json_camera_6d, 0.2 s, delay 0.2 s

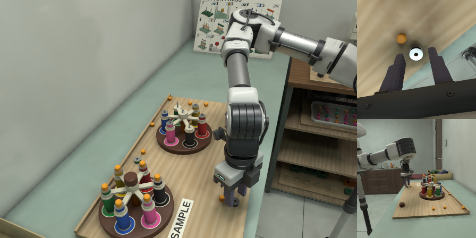R 138 185 647, 5 81 58, 78 -40 49, 37. Base. Camera 576, -5 -81 -58
{"arm": {"position": [0.138, 0.185, 0.647], "rotation": [-0.630, -0.427, 0.649, 0.775, -0.398, 0.491], "gripper": 0.037}, "base": [0.000, 0.000, 0.000]}

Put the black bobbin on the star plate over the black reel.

{"arm": {"position": [0.138, 0.199, 0.657], "rotation": [-0.630, -0.427, 0.649, 0.775, -0.398, 0.491], "gripper": 0.037}, "base": [0.000, 0.000, 0.000]}
